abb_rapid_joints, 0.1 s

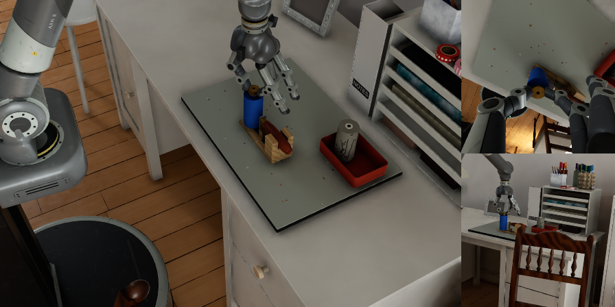R joints 0 23 -1 100 -18 66 37, 601 -2 148, 0 0 -100, 57 -82 0, 19, tips 0 -22 175, 30 99 175, 0 20 177, -30 105 172. Torso joints 623. Base. Camera 179 -978 1051, 23 64 -73, 93 -36 -2
MoveAbsJ [-0.3,23.4,-0.6,100.0,-17.9,66.2,36.6], vmax, fine, tool0;
g_MoveTo 18.6;
Set_thumb [0.0,-22.1,174.8];
Set_index [30.3,99.4,174.9];
Set_middle [0.0,19.8,177.1];
Set_ring [-30.3,105.4,172.0];
Set_torso [623.2];
Set_base [0.0,0.0,0.0];

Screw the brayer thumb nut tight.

MoveAbsJ [-4.6,23.3,-5.8,100.1,-15.6,66.4,60.2], vmax, fine, tool0;
g_MoveTo 4.1;
Set_thumb [0.0,7.5,160.8];
Set_index [30.3,99.1,175.1];
Set_middle [0.0,-25.1,151.2];
Set_ring [-30.3,108.8,169.4];
